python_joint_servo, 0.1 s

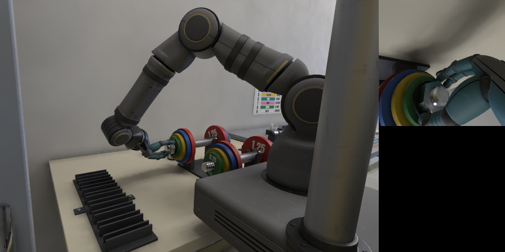R joints -33 52 7 93 -70 78 13, 463 81 95, 0 -100 1, 67 0 -75, 51, tips 13 9 104, 20 72 105, 5 73 105. Torso joints 577. Base. Camera -156 437 301, 80 -57 -18, -57 -82 4
arm.servo_j([-0.572, 0.904, 0.118, 1.618, -1.215, 1.368, 0.229])
arm.gripper.move(0.051)
arm.move_thumb(0.013, 0.009, 0.104)
arm.move_index(0.020, 0.072, 0.105)
arm.move_middle(0.005, 0.073, 0.105)
torso.move(0.577)
base.move(0.000, 0.000, 0.000)

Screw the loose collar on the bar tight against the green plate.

arm.servo_j([-0.438, 0.964, 0.239, 1.438, -1.045, 1.465, -0.289])
arm.gripper.move(0.054)
arm.move_thumb(0.013, 0.006, 0.105)
arm.move_index(0.020, 0.073, 0.105)
arm.move_middle(0.005, 0.072, 0.105)
